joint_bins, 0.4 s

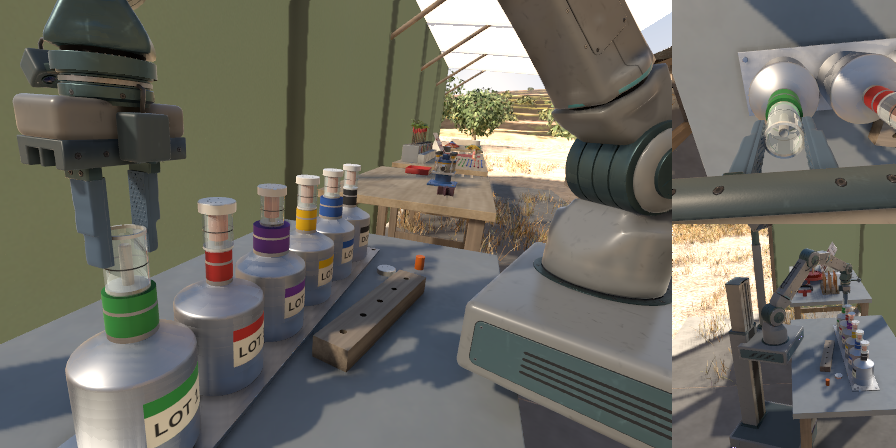R joints -53 39 8 80 -6 61 42, 381 500 222, 1 0 -100, 33 -94 0, 34. Torso joints 518. Base. Camera 49 613 338, 61 -75 -27, -76 -64 6

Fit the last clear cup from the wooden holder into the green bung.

128 128 128 128 128 129 128 119 128 128 128 128
